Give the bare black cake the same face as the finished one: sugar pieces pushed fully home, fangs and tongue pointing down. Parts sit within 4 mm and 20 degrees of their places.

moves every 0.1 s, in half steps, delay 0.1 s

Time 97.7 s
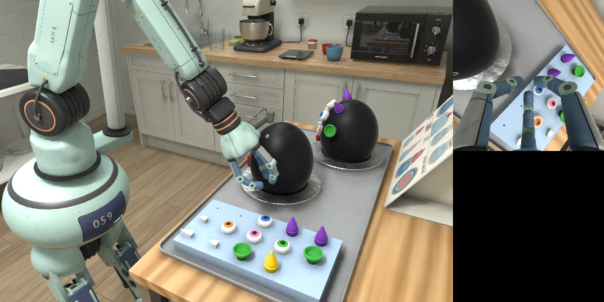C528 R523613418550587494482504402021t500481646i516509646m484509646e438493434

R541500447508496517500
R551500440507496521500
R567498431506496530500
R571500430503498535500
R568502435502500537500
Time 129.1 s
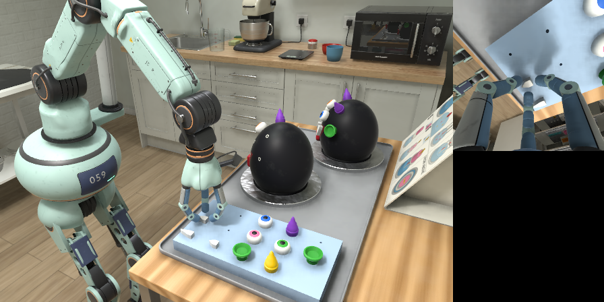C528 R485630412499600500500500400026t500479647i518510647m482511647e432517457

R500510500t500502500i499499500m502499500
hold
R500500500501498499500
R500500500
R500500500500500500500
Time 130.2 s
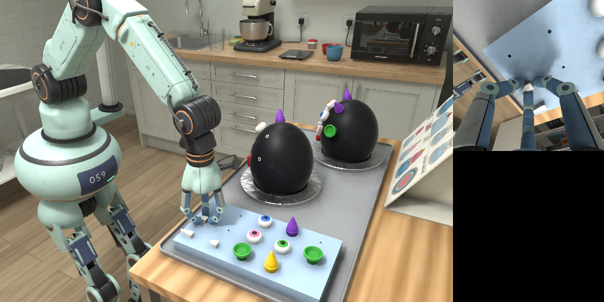C528 R485631412500600500501500400014t500485647i513507647m487508647e432518456

Rt500501499i495497499m501500499
Rt500506496i491495495m509495494
Rt500517490i479488485m523487484
Rt500522487i475485480m527484480
R500498500i476486481m526485481
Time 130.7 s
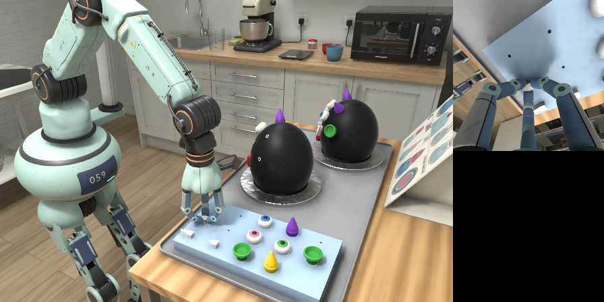C528 R485631412500600500501500400009t500488646i510506646m489507646e432518456

R500484500
R500468500t500520489
R500464503497500497500
R501468507497500494500
R502472517495502486500
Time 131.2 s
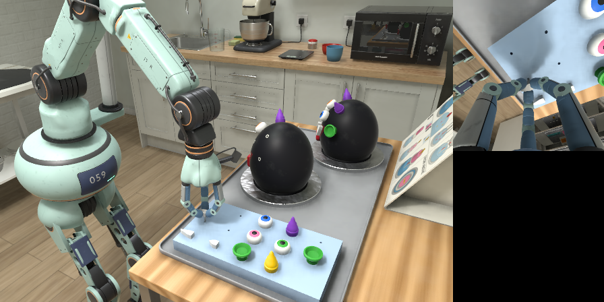C528 R485625413501600499501499400008t500488646i510506646m489506646e429513459

R505476528491502479500
R509480544488502473500
R514484556485502470500
R517488564484502466500
R519492573484502466500
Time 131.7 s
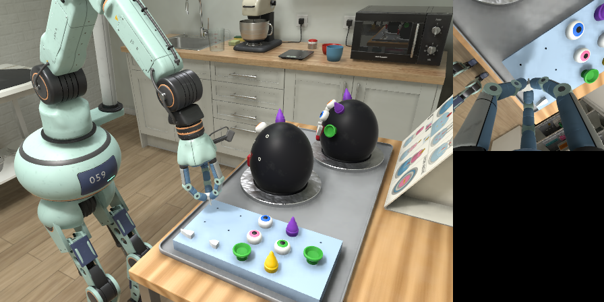C528 R488620423525596488497488401008t500488646i510506646m489507646e421501470

R518496577482504467500
R521498580481504468500
R522496581481504468500
R523496585481504468500
R522496590478504468500
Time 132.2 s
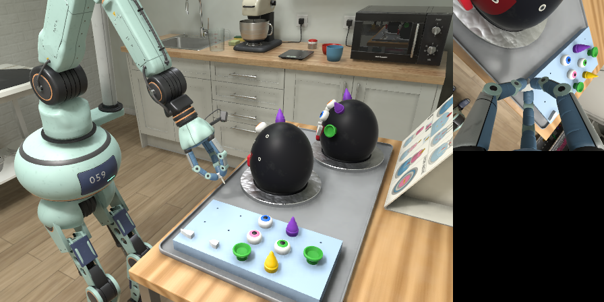C528 R494619444551581471487474404008t500488646i510506646m489507646e420496482

R522496590478506468500
R521494585477506470500t500522486i473485478m528483478
R519496584477506470500t500521487i474486480m526484480
R518496580477506470500t500523485i472484477m529482477
R517496578477504470500t500526483i469482473m532481473
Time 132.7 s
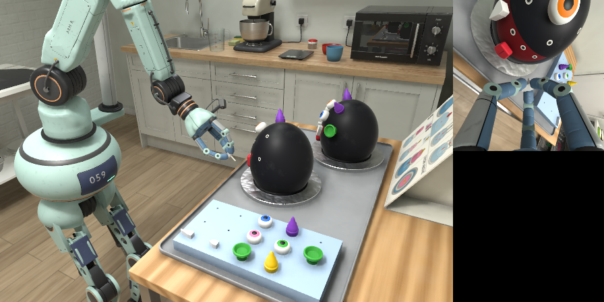C528 R500617467568555453472460413008t500488646i510506646m489506646e432501496

R517496573477504470500t500527482i468482471m533480471
R517498564478506471500
R517500550479506473500
R516502534481506477500
R518504519486504483500t500522486i473484478m528483478
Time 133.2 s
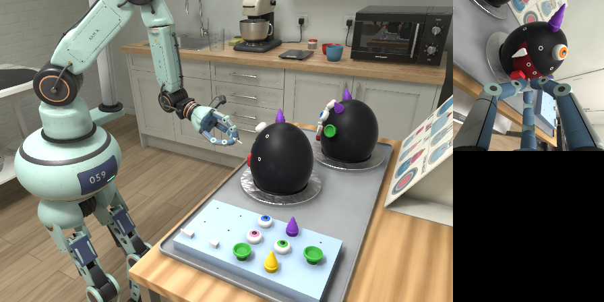C528 R504615484576526440456452424008t500489646i509506646m489506646e447516513

R518504505490502487500t500519489i477486482m525485482
R519504493
R514504489
R509502492
hold
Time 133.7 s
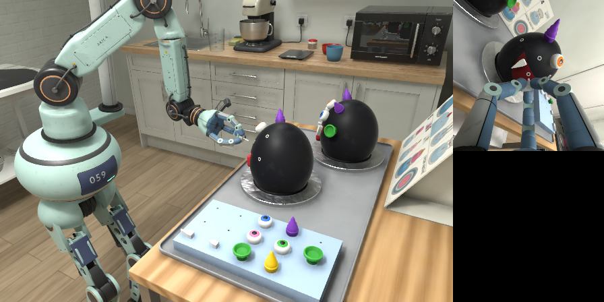C528 R508616483576516438451451428008t500488646i510506646m489506646e451521513

hold
hold
R504502493
R512504486501502501500
R515506483
R514506486
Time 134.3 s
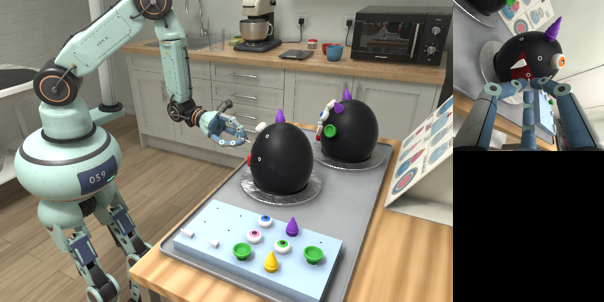C528 R510617482576517437451451428008t500488646i510506646m489506646e451522511

R512504489
R509502492
R509502492
R509502492
R512502492
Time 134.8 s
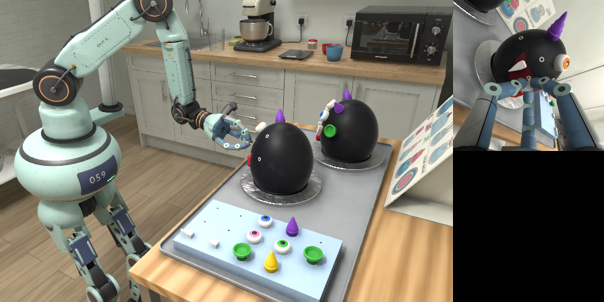C528 R513618479576517437451451428008t500488646i510506646m489506646e452523509

R513502490
R513504488
R513504488
R512502489
R509502492
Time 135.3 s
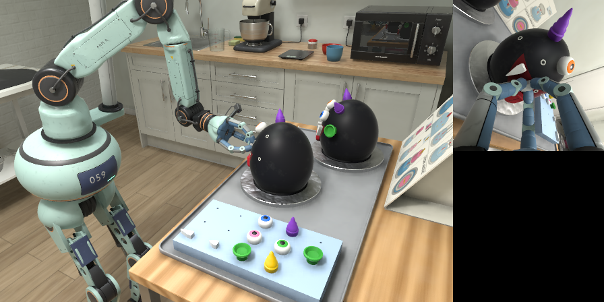C528 R517618476576517437451451428008t500488646i510506646m489506646e453524507

R509502492t499522486i473485478m528483478
R510502490t499525484i470483475m531482475
Rt499527482i468482472m533480471
Rt499527482
Rt499526482
Rt499526482m533480472
R509502492
R506502494
R501500499
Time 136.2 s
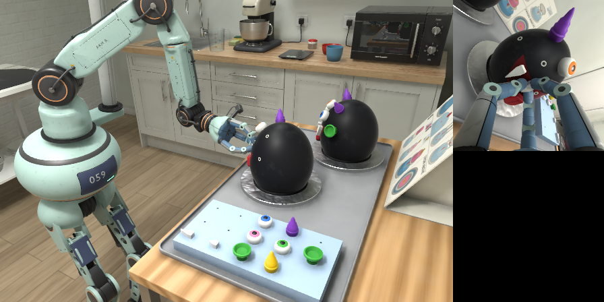C528 R517618476576517437451451428008t500489645i509506645m489506646e453524507

R499500501
R494500503
R494498503
Rt499524485i471483476m531482475
Rt499526482i468481472m533480471
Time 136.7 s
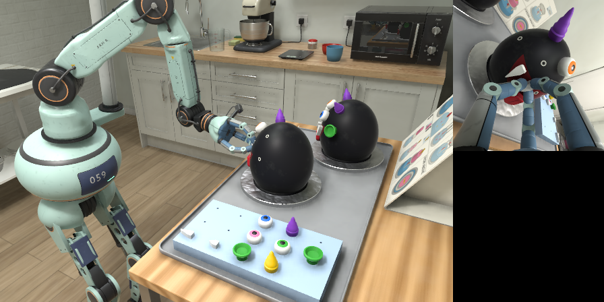C528 R517618476576517437451451428008t500489646i510506646m489506646e453524507

Rt499526482
Rt499521487i475485480m527484480
Rt500507497i491495495m510494495
Rt500499500i501501500m499501500
R496500504t500497500i502502500m497502500
Rt500496499i503502499m496502499
hold
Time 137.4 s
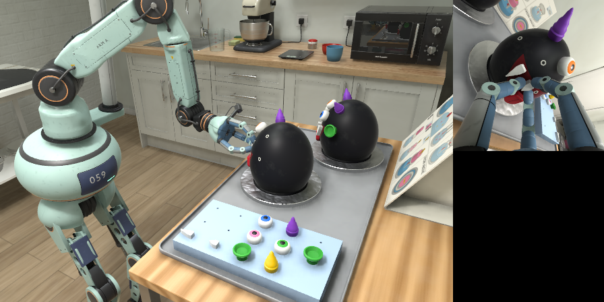C528 R516618476576517437451451428015t500485646i512508646m486508646e453524507

Ri502501500m499501500
Ri502501501
R499498501t500499501i502501501m499501501
R486496511t500498501
R471494519501500504500i502501500
R466492516507498510500
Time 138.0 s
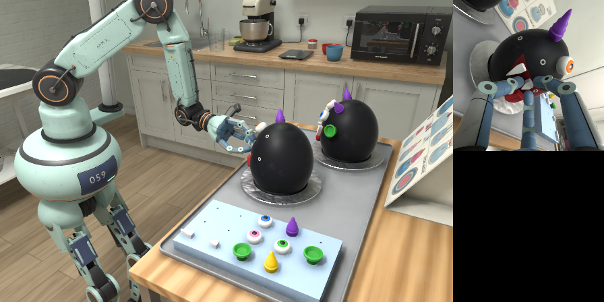C528 R514618478576518437452451428020t500482646i515509646m484509647e451522509

R465494503512496516500
R465496481519494523500
R467498460522494529500
R473498437522494529500
R481500422523494530500
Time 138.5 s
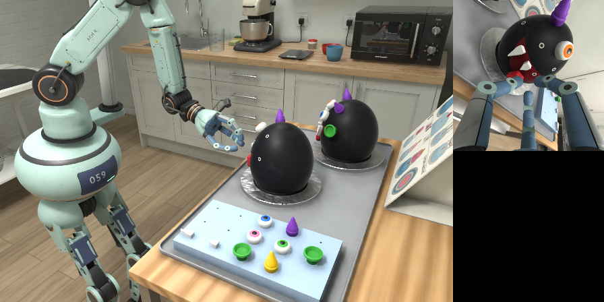C528 R504617474573541445465454418022t500481646i516510646m484509647e439507499

R484500408525494532500
R485498398523494530500
R486498395523496530500
R487496391523496530500
R487496388523496533500
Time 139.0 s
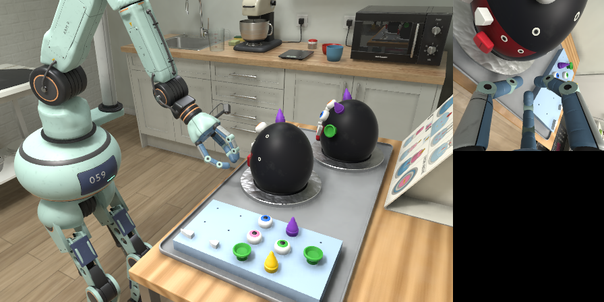C528 R500618448560570461481466408022t500481646i516510646m484509647e423498482

R486496389522496532500
R491496412518496524500
R490500432512496522500
R489500439511498520500
R488498429512500522500
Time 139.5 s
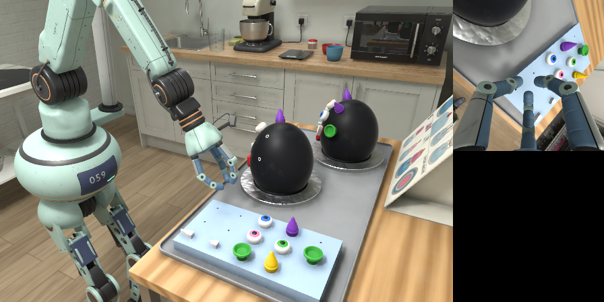C528 R497617424542588476492478403022t500481646i516510646m484509647e421501471

R489498413515498527500
R488500404518496533500
R488502406518498533500
R488506418516498532500
R490510435513498529500
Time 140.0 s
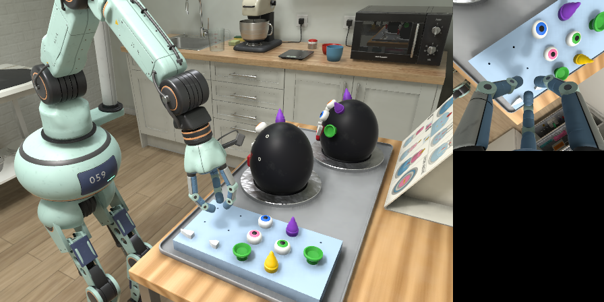C528 R493617401517598491498492400022t500481646i516510646m484509647e428515455

R494514453511500523500
R498520472508500517500
R500522486504500510500
R500522494501500504500
R500516500
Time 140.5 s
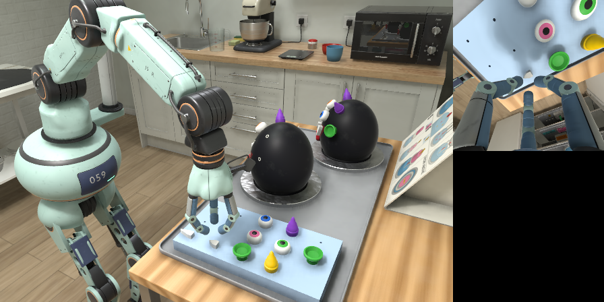C528 R492621392500600500500500400022t500481646i516510646m484509647e434529447

hold
R500502500
hold
hold
R501512501
R503522500
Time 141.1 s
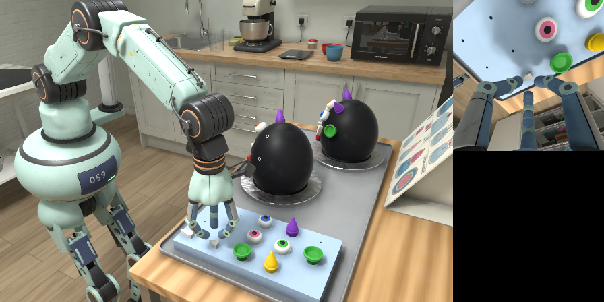C528 R492623392500600500500500400022t500481646i516510646m484509647e434530447

R501528499
R500528500
R500524500
R500516500
R500508500
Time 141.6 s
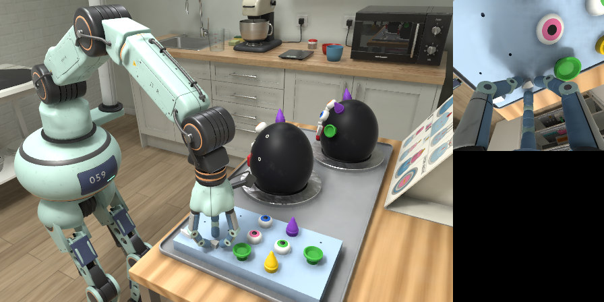C528 R492630391500600500500500400022t500481646i516510646m484509647e435533446

hold
hold
Rt500505500i497498500m505497500
hold
Rt500505500i496498500m505497500
Rt500505500i496498500m505497499
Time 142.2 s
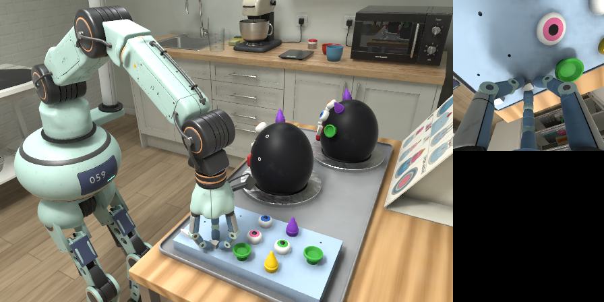C528 R492631392500600500500500400015t500485646i514508646m487507647e435533446

Rt500501500i496498500m501500499
Ri500499500m502499499
Rt500511494i487492492m515491491
Rt500520488i477486483m526485482
R500498500t500521488i476486482m526485481
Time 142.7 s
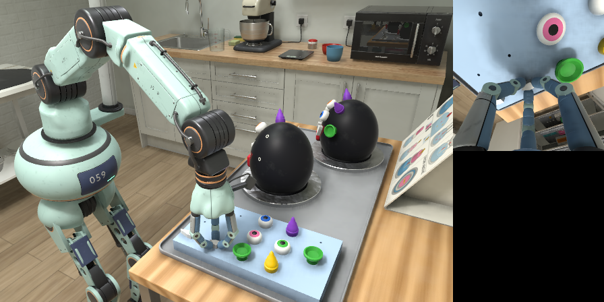C528 R492631392500600500500500400010t500487646i512507646m489506646e435533446

R500484500
R500468500
R501464501499498499500t500519489
R503468509496498496500m524485482
R504472521490500487500
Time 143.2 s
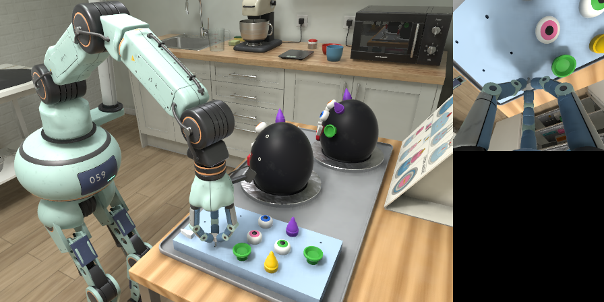C528 R492625392501600499501499400009t500488646i511506645m490506646e434528448

R505476537486500480500
R507478554484500474500
R511484570481498471500
R512490580480498470500
R512496585481498468500
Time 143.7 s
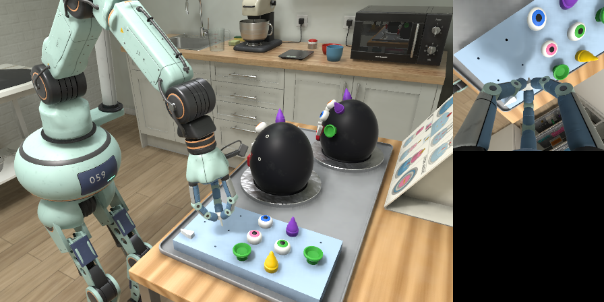C528 R495619405523596484499484401009t500488646i511506645m490506646e426508462

R511498587481498468500
R511500589481498468500
R511502589482496467500
R511504592484496466500
R509504591484496466500t500520488i475487482m525484480
